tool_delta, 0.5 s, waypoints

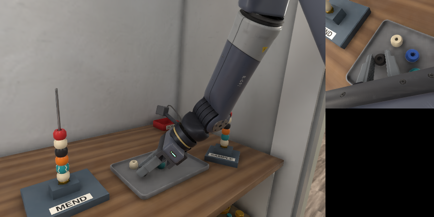R -38 283 484, -71 70 7, 9 0 100, 24. Base. Camera 314, 1 24 97, 100 -4 0

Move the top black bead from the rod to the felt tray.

R494499507500500500492 B500500500
